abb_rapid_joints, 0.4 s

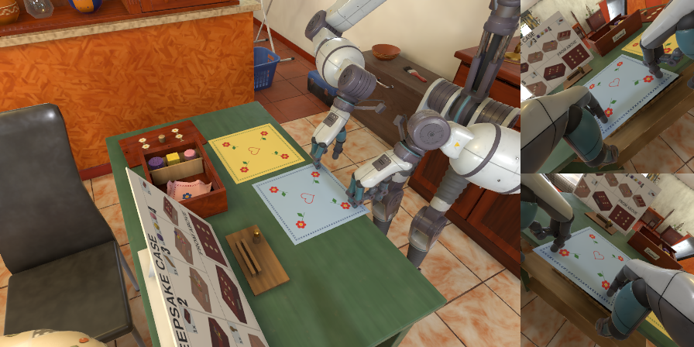R joints 16 49 -48 132 7 -80 64, 406 -161 24, -10 0 -100, 99 -5 -10, 32, tips 22 21 153, 21 94 154, 8 54 93. L joints 19 31 -46 125 10 -80 37, 440 31 24, -10 2 -99, -94 31 10, 33, tips 21 -21 153, 22 -93 154, 9 -54 93. Torso joints 553. Base. Camera 1061 368 695, -44 -60 -67, -81 59 0
T_ROB_R: MoveAbsJ [16.1,48.5,-48.2,131.7,6.8,-80.0,64.4], vmax, fine, tool0;
T_ROB_R: g_MoveTo 32.4;
T_ROB_R: Set_thumb [21.6,21.2,152.9];
T_ROB_R: Set_index [21.5,93.8,154.3];
T_ROB_R: Set_middle [8.5,54.1,93.0];
T_ROB_L: MoveAbsJ [18.7,30.6,-46.1,124.5,9.7,-80.1,36.9], vmax, fine, tool0;
T_ROB_L: g_MoveTo 32.8;
T_ROB_L: Set_thumb [21.5,-20.7,152.8];
T_ROB_L: Set_index [21.8,-93.3,153.9];
T_ROB_L: Set_middle [8.8,-54.4,93.1];
Set_torso [553.4];
Set_base [0.0,0.0,0.0];

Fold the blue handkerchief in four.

T_ROB_R: MoveAbsJ [8.6,48.8,-49.7,131.7,-16.7,-70.4,71.9], vmax, fine, tool0;
T_ROB_R: g_MoveTo 26.5;
T_ROB_R: Set_thumb [21.6,25.4,152.9];
T_ROB_R: Set_index [22.5,89.7,154.2];
T_ROB_R: Set_middle [9.0,54.0,93.1];
T_ROB_L: MoveAbsJ [10.7,33.0,-46.2,125.8,-7.1,-62.6,41.7], vmax, fine, tool0;
T_ROB_L: g_MoveTo 27.1;
T_ROB_L: Set_thumb [21.5,-25.4,153.4];
T_ROB_L: Set_index [21.8,-89.7,154.6];
T_ROB_L: Set_middle [8.7,-54.5,93.2];
Set_base [0.0,0.1,0.0];
